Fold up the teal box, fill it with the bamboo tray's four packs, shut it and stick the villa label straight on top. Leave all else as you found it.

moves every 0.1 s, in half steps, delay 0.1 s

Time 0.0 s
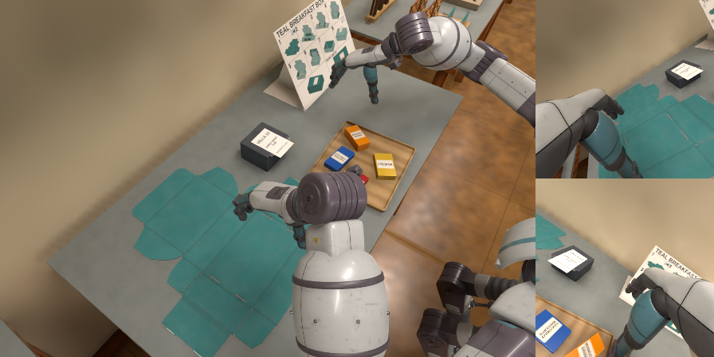C553 R567689485500600500418500557119t521486652i530630654m506630655e679688518 L503676352500600499583500444119t522514652i530370654m506370654e540684243

hold
R500496500 L500496500
R500484500e504480500 L500484500e498494504
R501470498e507460499 L501470498e499484506
R501454498e509444500 L501456498e501470507
R503448499e507442499 L503450499e499464508
R500440500e505438498 L502440501e494460513
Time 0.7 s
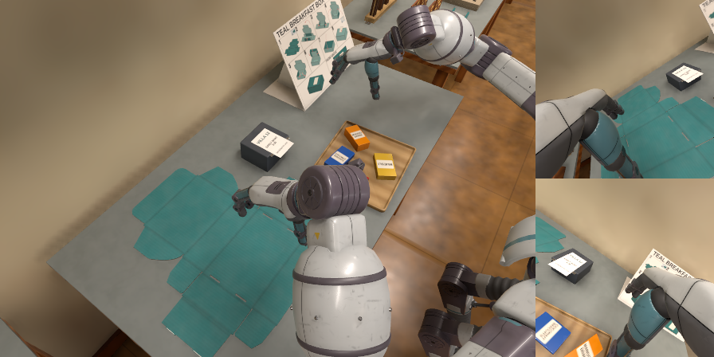C553 R567684484500600500418500557119t521486652i530630654m506630655e680681518 L503670352500600500583500444119t522514652i530370654m506370654e540681244

R499444502e505442498 L499444502500500500500e495460511
R499446502e505444498 L499448502e498460510
R500452500502500501500e505448498 L500454500e500460504
R501456498e505452498 L500456500e501462503
R501460498e505456498 L500458500e501464503
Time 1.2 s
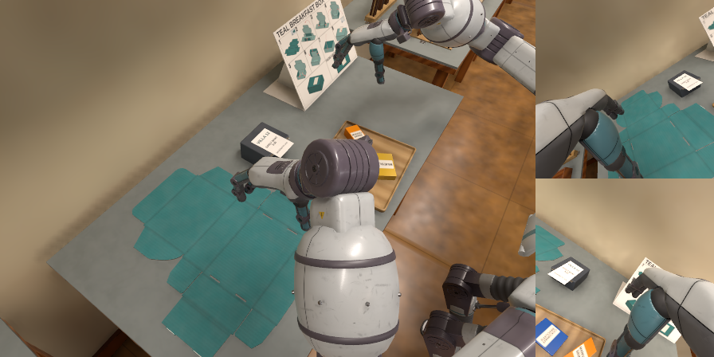C553 R567669485500600500418500557119t521486652i530630654m506630655e681666518 L503656352500600500583500444119t522514652i530370654m506370654e539670247

R500458500e505454498 L500456500e500464504
R499456502e505452498 L500454500e500464504
R499456502e506454496 L500456500e503462503
R500454500e506450496 L500454500e503460503
R500454500e506446496 L500454500e504458502
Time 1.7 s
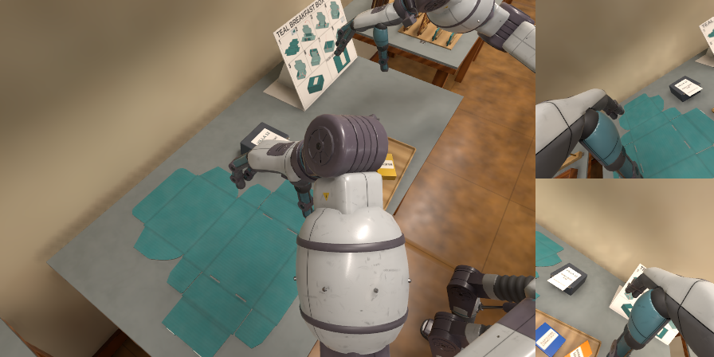C553 R567658485499600501418499557119t521486652i530630654m506630655e682654517 L503645352500600500583500444119t522514652i530370654m506370654e539661248

R500456500e508446497 L500456500e504458502
R500466500498500499500e511452496 L499464502e507462499
R500478500e511460496 L499478502e511468496
Re508478497 Le508484497
R500504500 L498502499
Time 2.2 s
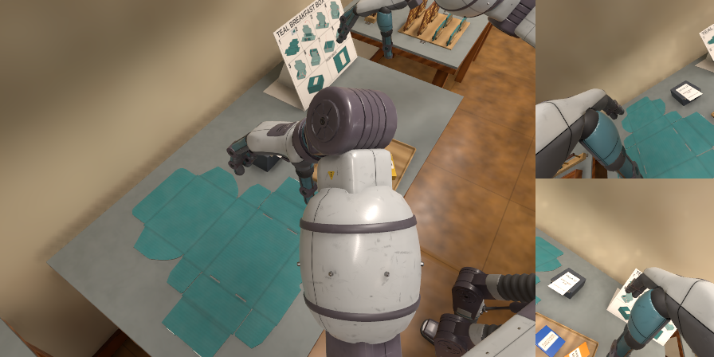C553 R567649485500600500418500557119t521486652i530630654m506630655e684641516 L503635352500600500583500444119t522514652i530370654m506370654e541651248

hold
hold
hold
hold
hold
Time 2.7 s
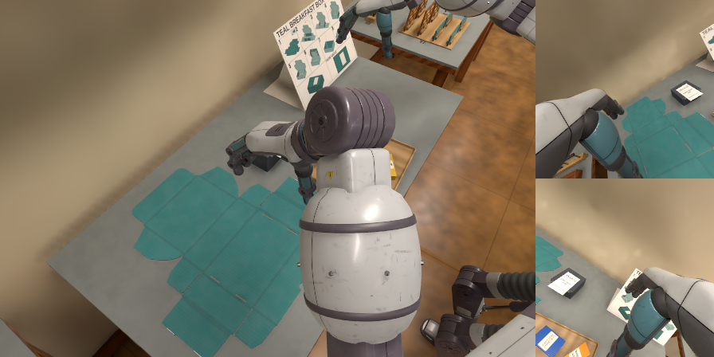C553 R567649485500600500418500557119t521486652i530630654m506630655e684641516 L503636352500600500583500444119t522514652i530370654m506370654e541650248

B499503499
B498508497
B496513495
B495518494
L500500496 B494523493
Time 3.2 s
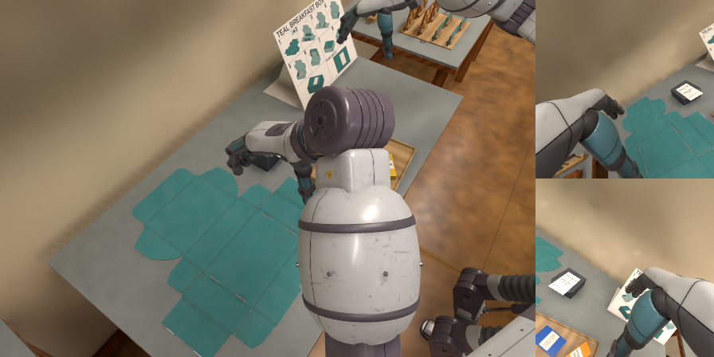C553 R567649483500600500418500557119t521486652i530630654m506630655e684641513 L502636351500600499583500444119t522514652i530370654m506370654e540650247

R499498497 B493527491
B492530490
B491533489
B490536488
B490538487
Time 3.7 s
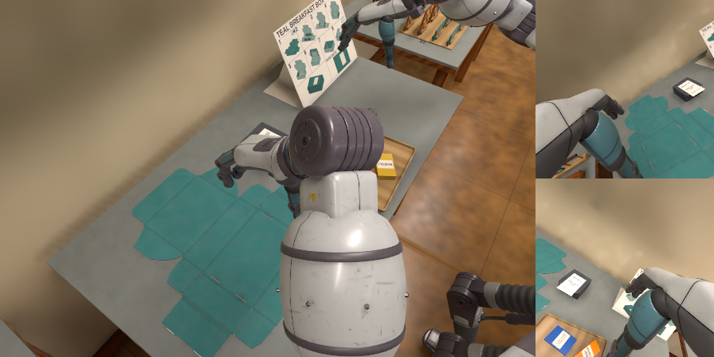C553 R567649473500600500420500560119t521486652i530630654m506630655e685641500 L498636343500600500581500441119t522514652i530370654m506370654e532650238

B489539487
B489540487
B489540486
B489540486
B489539486
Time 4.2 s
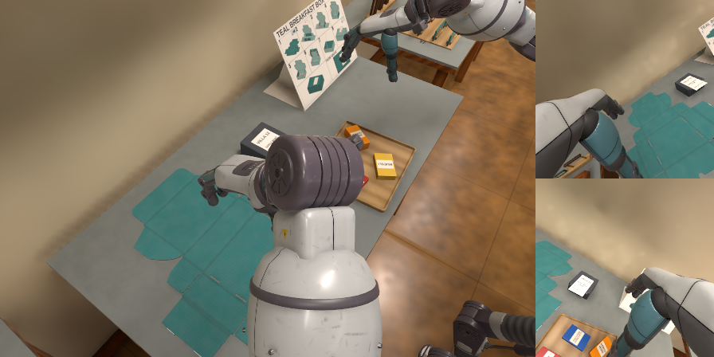C553 R566649460500600500423500563119t521486652i530630654m506630655e685641480 L492636333500600500578500438119t522514652i530370654m506370654e520650226

B490538487
B491536488
B491533489
B492530490
B493526491
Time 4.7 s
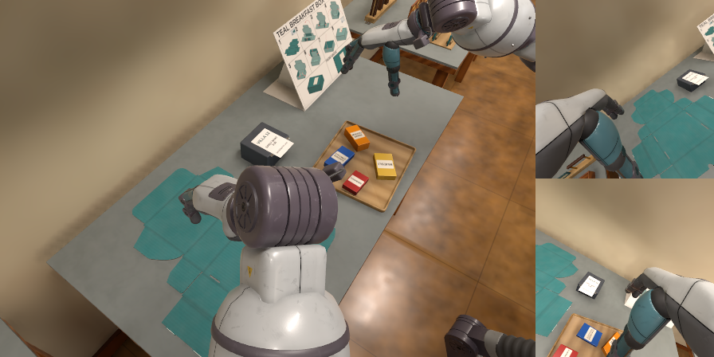C553 R565649446500600500426500567119t521486652i530630654m506630655e685641462 L484636323500600500575500434119t522514652i530370654m506370654e509650215

B494522493
B495517494
B496513496
B498508497
hold
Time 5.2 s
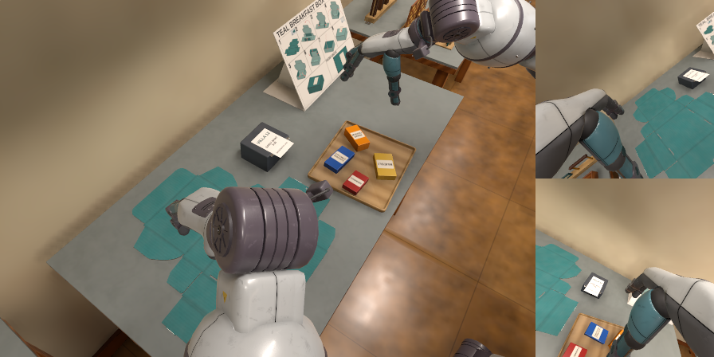C553 R564649438500600500428500569119t521486652i530630654m506630655e684641451 L480636317500600500573500432119t522514652i530370654m506370654e502650209

hold
hold
hold
hold
hold
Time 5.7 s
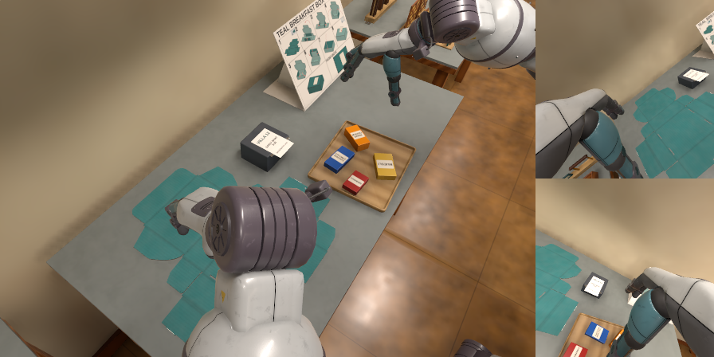C553 R564649438500600500428500569119t521486652i530630654m506630655e684641451 L480636318500600500573500432119t522514652i530370654m506370654e501650209

hold
hold
hold
Li499500500m500502500
Li497500500m500524498
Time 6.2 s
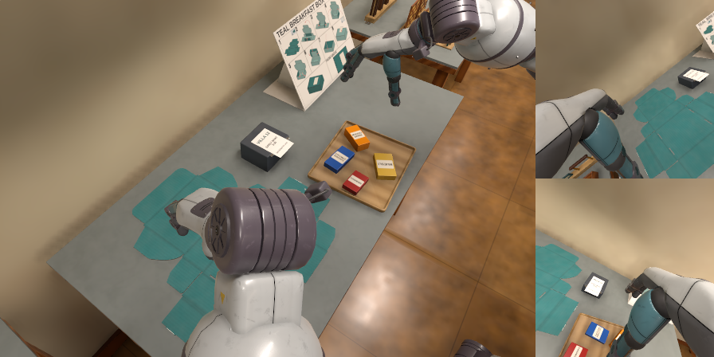C553 R564649438500600500428500569119t521486652i530630654m506630655e684641451 L480636317500600500573500432119t522514652i530370654m506370654e501650209

Li495500500m500553482
Li494500499m502565454
Li495500499m503546449
Lm502519465
hold
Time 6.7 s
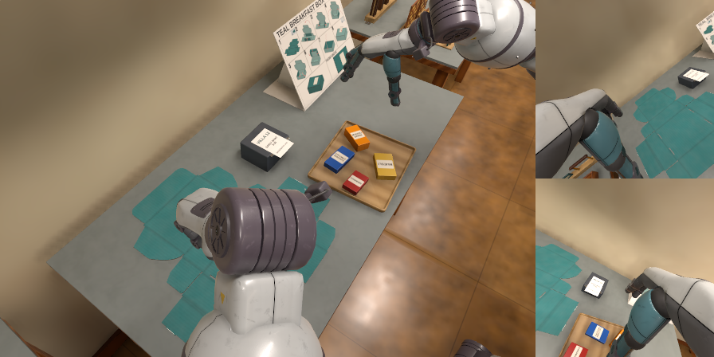C553 R564649438500600500428500569119t521486652i530630654m506630655e684641451 L480636317500600500573500432085t522514652i523374654m508441611e501650209

Lm500502492
Lm500501495
Rm500499500
Ri498500500m500485501
Ri495500500m500447484
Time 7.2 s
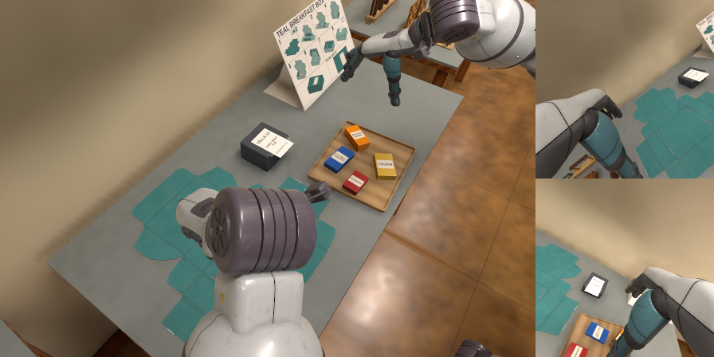C553 R564649438500600500428500569119t521486652i530630654m506630654e684641451 L480636317500600500573500432082t522514652i522376654m508446594e501650209

Ri493500499m502431455
Ri494500499m503449447
Rm502480462
hold
Rm500498492
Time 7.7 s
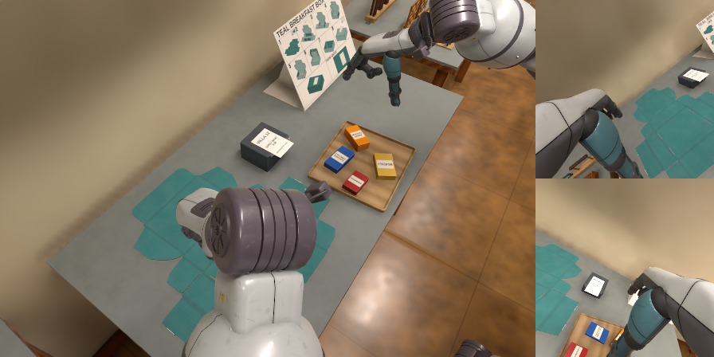C553 R564649438500600500428500569086t521486652i522629653m508555602e684641451 L480636317500600500573500432082t522514652i522376654m508446594e501650209

Rm500500495
hold
L499500502
L493502506501500498500
L482508516502500496500
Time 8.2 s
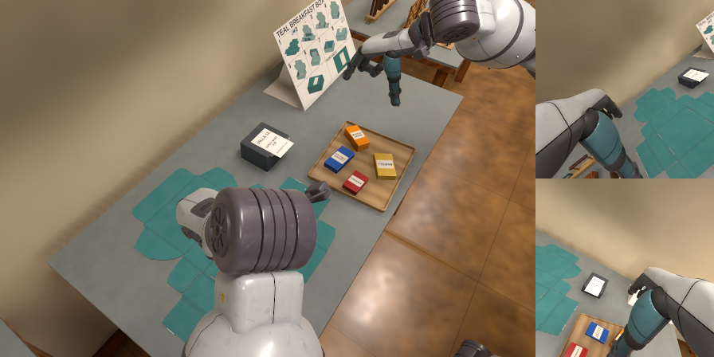C553 R564649438500600500428500569086t521486652i522629653m508555593e684641451 L480636317500600500573500432082t522514652i522376654m508446594e501650209

L470516528504500495500e495506517
L456524542505500493500e492508523
L442532553506498492500e490510533
L432544566507498490500e488516543
L423556576508496491500e487518549
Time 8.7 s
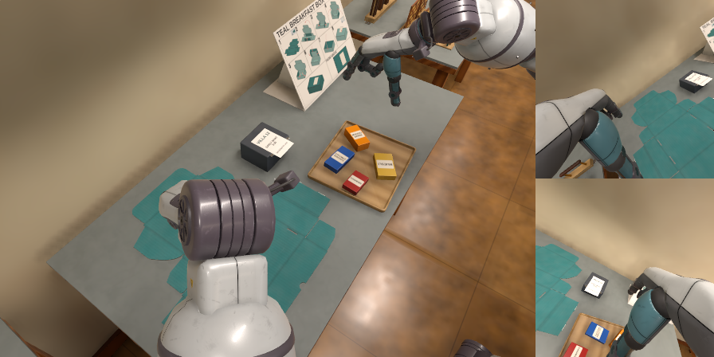C553 R564649438500600500428500569086t521486652i522629653m508555593e684641451 L473639324504600502573498432082t522514652i522376654m508446594e499652214

L416568583508496491500e487518555
L409578589506496492500e486516562
L407590593505494493500e488514567
L407600593503494497500e489516570
L411606590502494501500e490514572
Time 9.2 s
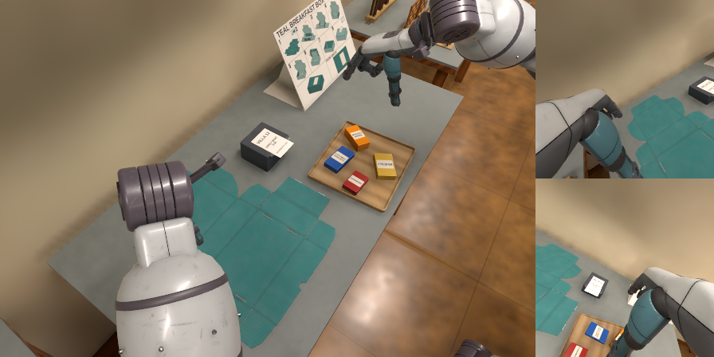C553 R564649438500600500428500569086t521486652i522629653m508555593e684641451 L451658347515599507575493434082t522514652i522376654m508446594e496656230

L413614584499494502500e492512573
L418612578498494504500e495508572
L423612567497494507500e496506570
L429606558493494510500e499506567
L435596548493494510500e499502563
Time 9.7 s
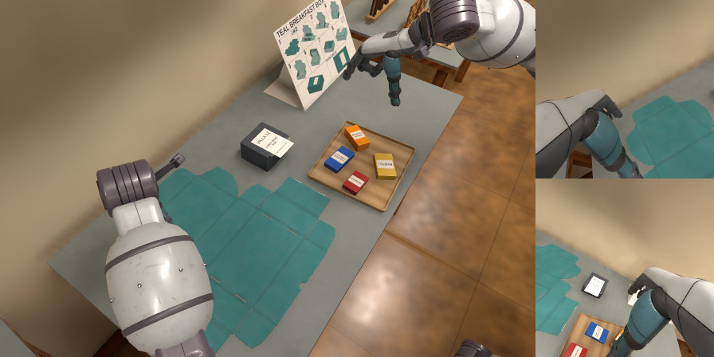C553 R564649438500600500428500569086t521486652i522629653m508555593e684641451 L430685367515599506578492438082t522514652i522376654m508446594e494658250

L444584539493496512500e501500557
L450574529493498512500e502498546
L457558523494498513500e502498540
L465546515495498511500e504500532
L474532510496498509500e503498523
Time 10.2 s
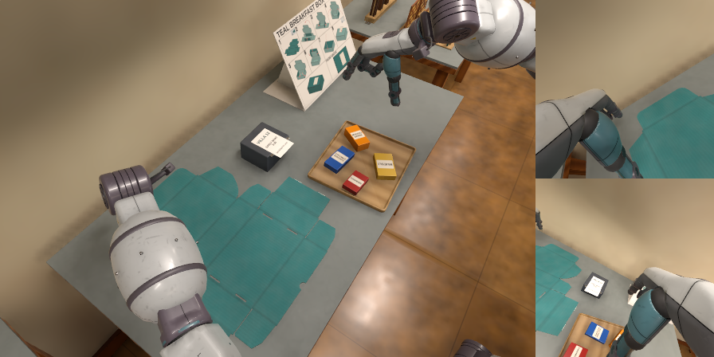C553 R564649438500600500428500569086t521486652i522629653m508555593e684641451 L415706376508600499580493441082t522514652i522376654m508446594e494658265

L484522506
L492512503
hold
hold
hold
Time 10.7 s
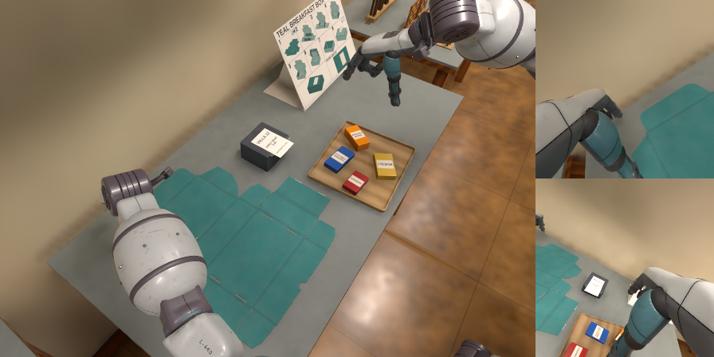C553 R564649438500600500428500569086t521486652i522629653m508555593e684641451 L411711377504600498581495441082t522514652i522376654m508446594e495658269

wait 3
R497502497
R493506491496498500500
R490510483492494503500
R485514474488492503500e500504500
R482518466485492504500e502502501
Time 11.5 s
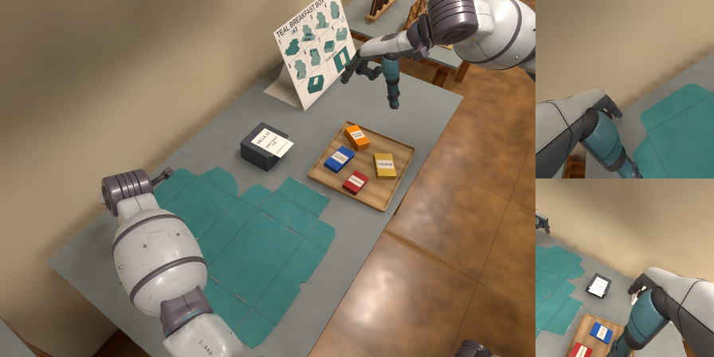C553 R562650436498600497426501567086t521486652i522629653m508555593e684642450 L411711377504600498581496441082t522514652i522376654m508446594e495658268

R477520457480490506500e500504500
R475522448476490509500e501508498
R474524439472488510500e501510498
R473524432467488510500e501512498
R472522424461488509500e499514497
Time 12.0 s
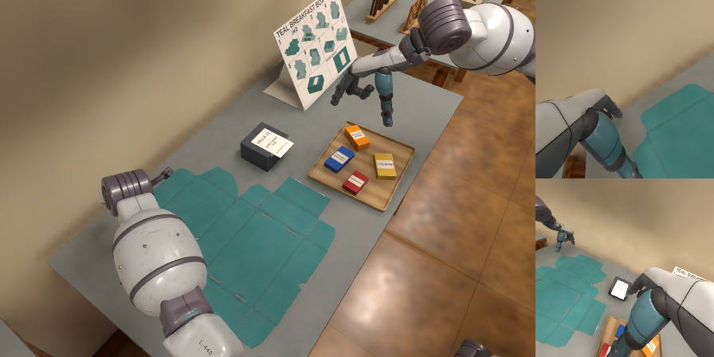C553 R556656422494597477420509559086t521486652i522629653m508555593e683643450 L411711377504600498581496441082t522514652i522376654m508446594e495658268

R470518417458488512500e497514497
R471512411453488512500e499516497
R473508407447490512500e499520497
R473496406442494512500e500520496 L498498499
R473488406438498512500e500520496
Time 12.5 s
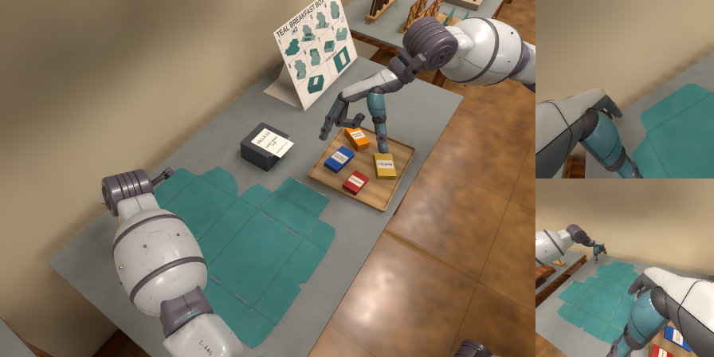C553 R548658399489580441413521545086t521486652i522629653m508555593e682646450 L411711377504600498581496441082t522514652i522376654m508446594e495658268

R474478410434500511500e500520496
R473470421431502509500e500524496
R472462433425506507500e502526494
R470456448421512505500e502526494
R466452463420516502500e502526494
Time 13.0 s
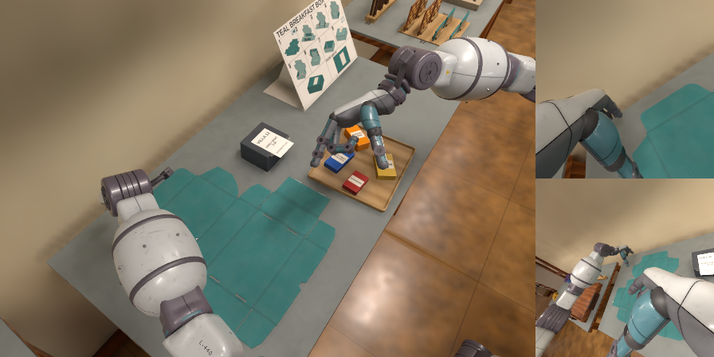C553 R541649377482534408412536530086t521486652i522629653m508555593e681651449 L411711377504600498581496441082t522514652i522376654m508446594e495658268

R461454483418520499500e501526494
R456458505417526496500e501528492
R450468529414530491500e501530492
R446480544411534485500e497530492
R439494556404534476500e488526493
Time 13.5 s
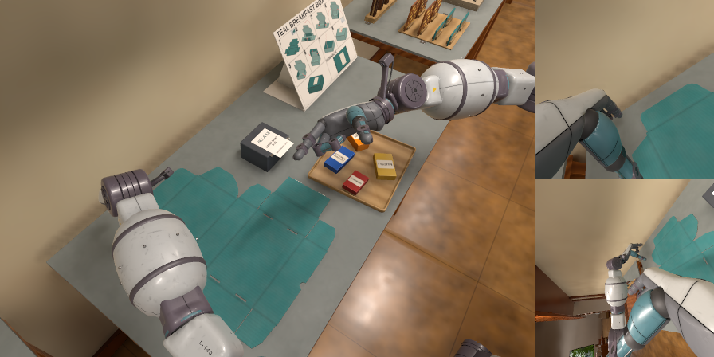C553 R529636377463468413418555515086t521486652i522629653m508555593e681657447 L411711377504600498581496441082t522514652i522376654m508446594e495658268

R433510558393532466500
R432522551385526459500
R435536535387520455500
R440546522391514455500
R445556511395512456500
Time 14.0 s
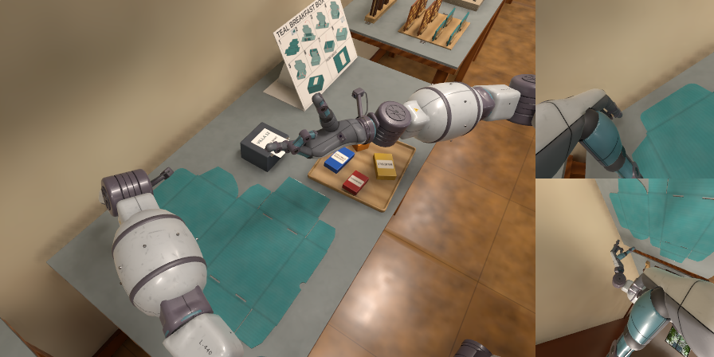C553 R512639392431431477438572470086t521486652i522629653m508555593e675665445 L411711377504600498581496441082t522514652i522376654m508446594e495658268

R453572503395512455500e455514489
R459580495399512456500e455510489
R464588487404512456500e455510489
R468598478404514454500e454514486
R472604470405518452500e450514485
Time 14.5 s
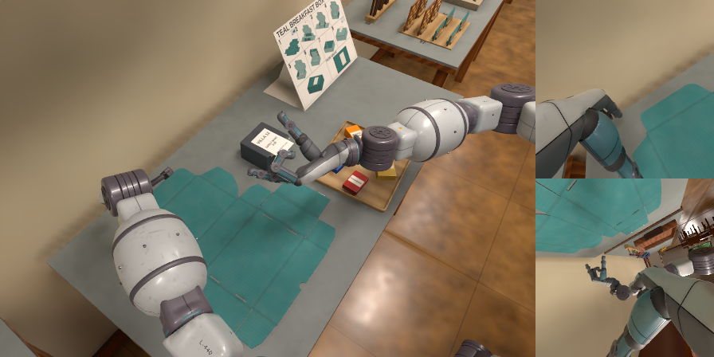C553 R500660394412468535454541421086t521486652i522629653m508555593e663670442 L411711377504600498581496441082t522514652i522376654m508446594e495658268

R473602467411520453500e443514482
R473598467425522452500e440514478
R470584469443520456500e437514475
R469568471457518459500e436512472
R473564471464514463500e439512474
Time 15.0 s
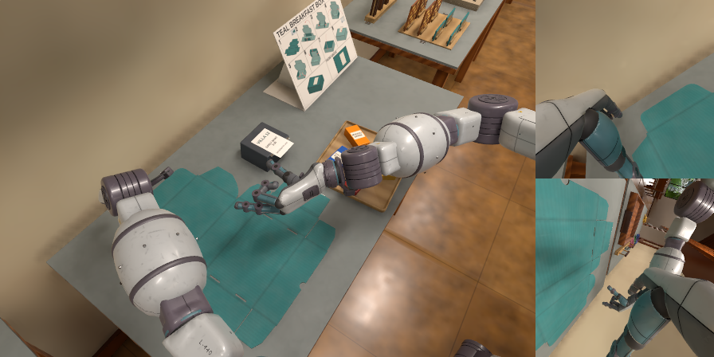C553 R493687387420531552446503416086t521486652i522629653m508555593e649674436 L411710377504600498581496441082t522514652i522376654m508446594e495658268

R478554466470510463500e442510473
R484548462472508464500e447510472
R488542458475504467500e449510471
R493540456477504468500e455510474
R496534455479502469500e457508473
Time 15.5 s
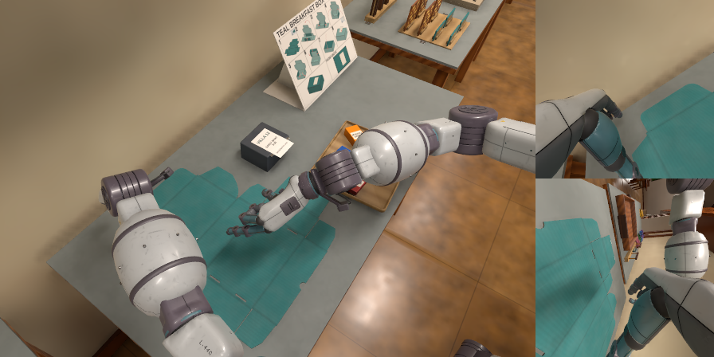C553 R489702378439566545440499420086t521486652i522629653m508555593e635678429 L411711377504600498581496441082t522514652i522376654m508446594e495658268

R500526454480500472500e461504474
R502522455483498475500e467504477
R504518460485498478500e469506480
R504514465486498481500e473506482
R505510469487498484500
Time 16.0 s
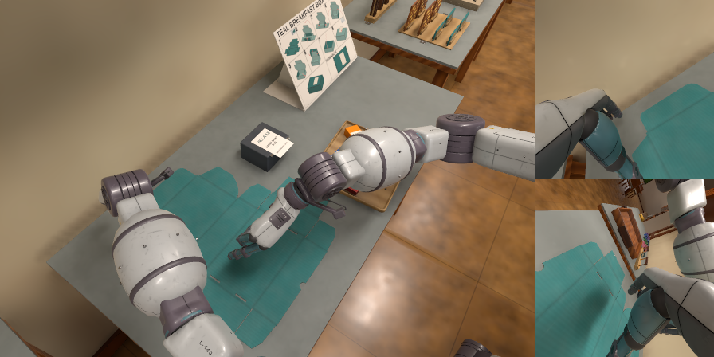C553 R490709366456584533440500420086t521486652i522629653m508555593e626680423 L411711377504600498581496441082t522514652i522376654m508446594e495658268

R504508471490498487500
R503506477494498489500
R503504484495500491500
R501502492
hold
